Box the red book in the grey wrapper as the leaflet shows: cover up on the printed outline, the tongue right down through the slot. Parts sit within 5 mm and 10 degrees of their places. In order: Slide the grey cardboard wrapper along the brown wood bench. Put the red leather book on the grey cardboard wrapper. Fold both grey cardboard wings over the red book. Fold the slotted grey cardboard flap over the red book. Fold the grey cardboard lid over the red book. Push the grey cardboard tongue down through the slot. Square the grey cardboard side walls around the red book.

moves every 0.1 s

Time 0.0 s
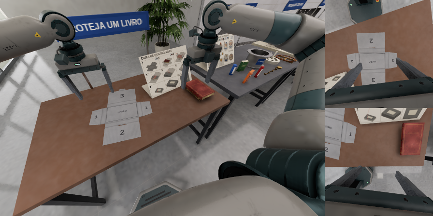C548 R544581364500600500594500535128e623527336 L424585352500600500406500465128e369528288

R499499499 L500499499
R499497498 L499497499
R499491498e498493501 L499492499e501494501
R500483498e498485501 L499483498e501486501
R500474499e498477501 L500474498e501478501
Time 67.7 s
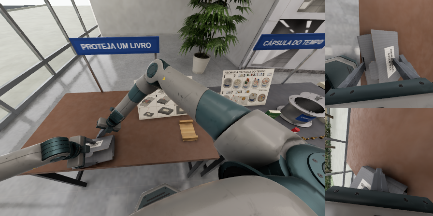C548 R395666338431570483568571517000e502557349 L402660310492595529477470592104e342576240

L499501502498500499500
R500501497 L499499500493500498500
L499497499490500498500
R500500498 L501495496488501497504
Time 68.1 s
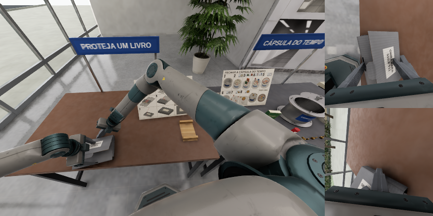C548 R395666337431571483568571517000e501557348 L402660310494597525476475594104e343574241

L502496492
L504500489497500499511
R501499499 L504505489504500501500
L503507492508500502503e498506487
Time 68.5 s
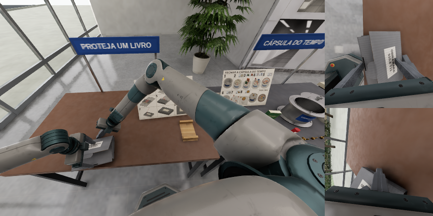C548 R395666337431571482568571518000e501557348 L402659307496598518476482595119e343574241

L502506496509500503500e499506490
L501504500508500502494
L500502505
L499502508503500501487
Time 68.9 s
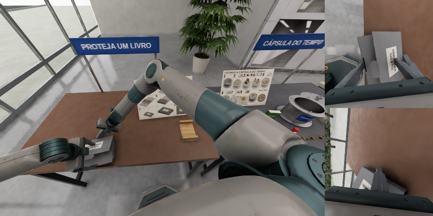C548 R395666337431571483568571518000e501557348 L402661306494597525477474594117e342575239

L498502510503500501500
L498502510504500501500
L498503508504500501486
hold
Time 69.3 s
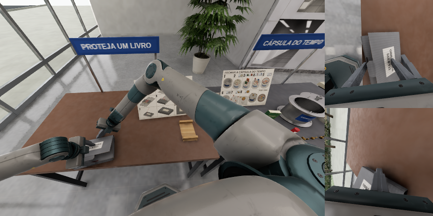C548 R395666337431571483568571517000e501557348 L402660309493596527477472593090e342575239

hold
hold
L500503501497500499500
L501501498491500498500
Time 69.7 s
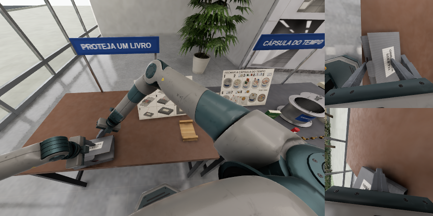C548 R395666337431571483568571518000e501557348 L402660309494597525477474594090e342575240

L502499494488500497500
L504497490487500497505
L504494489487500497500
L504493491487500497509e502489516
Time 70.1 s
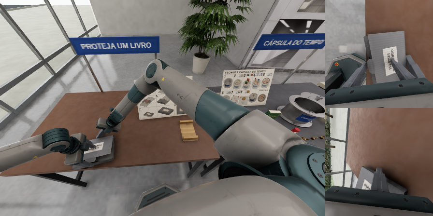C548 R395666337431571483568571518000e501557348 L403660305497599510476490597090e343573243

L503492494487500496500e503489517
L503492496486500496500e504492518
L502492497486500496497e505495518
L502493497486500496486
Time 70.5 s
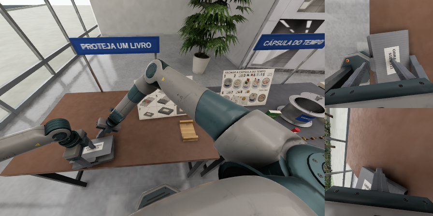C548 R395666337431571483568571518000e501557348 L403658304502600494476506597085e344570248

L502493497486500497500
L502493498486500497500
L502495498490500498500
hold
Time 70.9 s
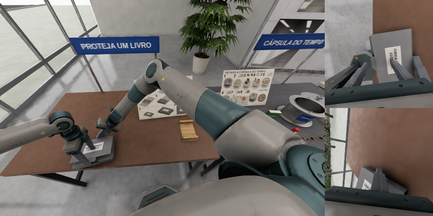C548 R395666337431571483568571517000e501557348 L403656304505598480476520595085e346569254

L501498499
hold
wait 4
L500500499
L500501499
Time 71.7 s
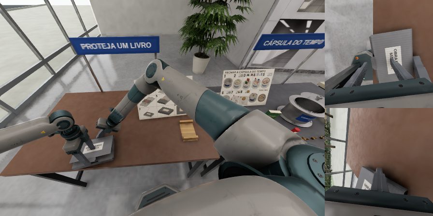C548 R395666337431571483568571518000e501557348 L403656304505598480476521595085e346569254

hold
L501500499
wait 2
L501501502502500501500
L501502505504499501492
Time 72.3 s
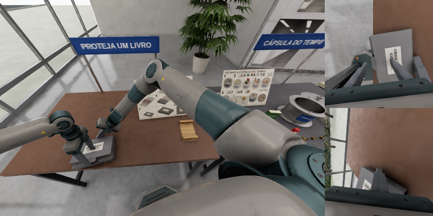C548 R395666337431571483568571518000e501557348 L403656304505598480476521595085e346569254

L501503505508499502500
L501504503511500503486
L501504500513500504500
L501504500514500504495
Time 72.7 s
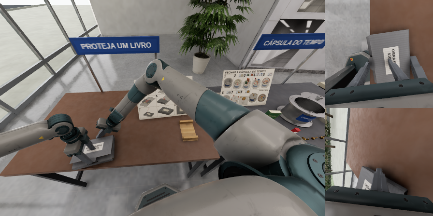C548 R395666337431571482568571518000e501557348 L403658305502600491475510596069e345570251

L500505500515500504500
L500505501516500504500
L501504500513500503500
hold
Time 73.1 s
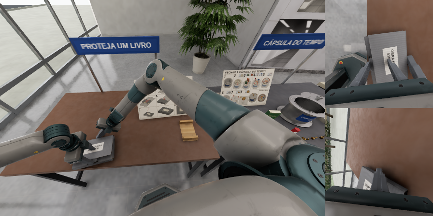C548 R395666337431571482568571518000e501557348 L403659305498600508475492597064e343572245

hold
hold
hold
hold
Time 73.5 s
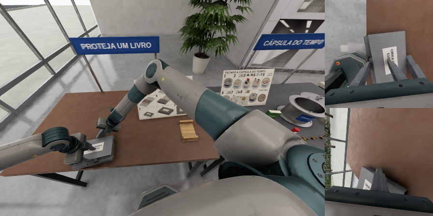C548 R395666337431571482568571518000e501557348 L403660305498599510475489596064e343573244

L501501499501500501500
L501504499501501501500
L501505499
hold
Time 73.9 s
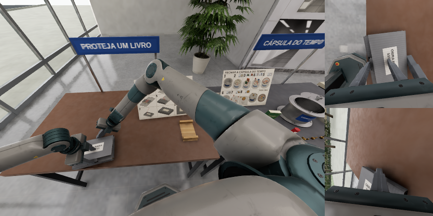C548 R395666337431571483568571518000e501557348 L403661305497599511476489596064e343573243

L501501501
L501500503
L500500504
L500499505499500500500
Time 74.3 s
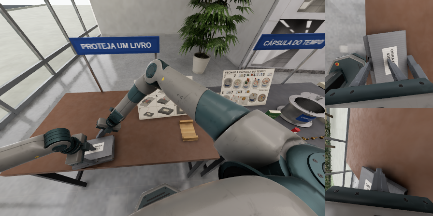C548 R395666337431571483568571518000e501557348 L403661306497599511476489596064e343574244

L500499506e502496508
L500499506498500500500
L500499503499500500500
L501500500
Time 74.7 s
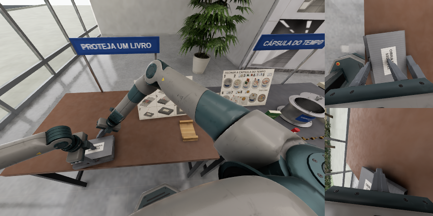C548 R395666338431571483568571518000e501557348 L402662307497600509476491597065e344573246

L501500498499500499500
L501500498497500499500
L501500498
hold
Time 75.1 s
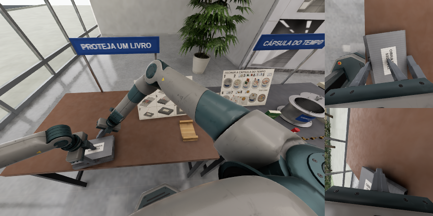C548 R395666337431571483568571518000e501557348 L402662307498600507476493597064e344573246

hold
hold
L501501499497500499500
L501501498495500499500
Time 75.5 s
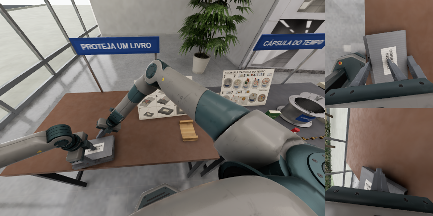C548 R395666337431571483568571518000e501557348 L402662307499600505476494597064e344573246

L502501496495500499500
L503501493498500500512
L503503492506500502500
L503506493513500504507
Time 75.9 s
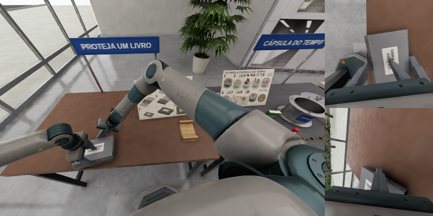C548 R395666337431571482568571517000e501557347 L403662305499600503476496597076e344573246

L502506496515500504500
L501504499513500503492
L501502501508500502500
L500501503505500501489
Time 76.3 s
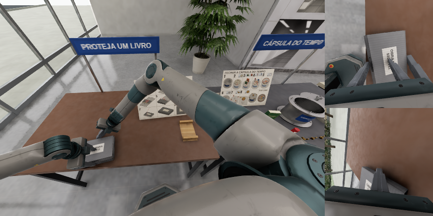C548 R395666337431571482568571518000e501557348 L403664305495598519476480595072e343576241

L500500503501500500500
L500500503498500500500
L500501502495500499497
L501502501494500499500
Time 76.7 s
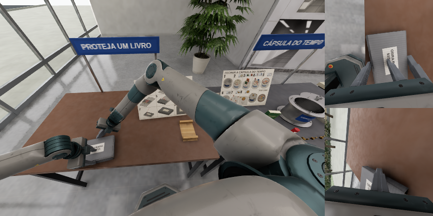C548 R395666337431571483568571518000e501557348 L403664306495598518476482595059e343576241

hold
hold
hold
hold
R506499503499500503500
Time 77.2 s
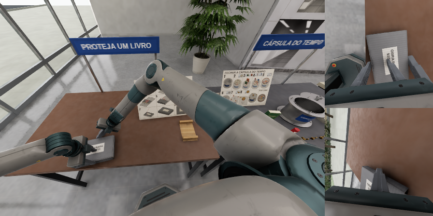C548 R395666337431571483568571517000e501557348 L402664306496599514476485596059e343575243

R513500508498500505500 L501500500498500499500e500495505
R527500513498500507500 L499494497492500498500e500489510
R539499516498500507500 L495487494485500497500e500485513
R542500514 L485485493486500497500e498485504
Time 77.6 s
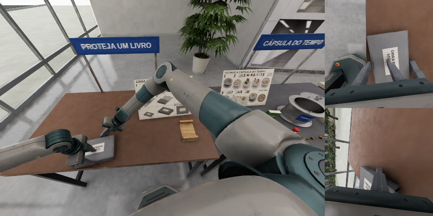C548 R402666341427566481564575516000e513563353 L402663305498600508476492597059e344573245

R539499511 L476487495
R534499507 L467492496
R533499506 L461495498
R541500504 L451497504
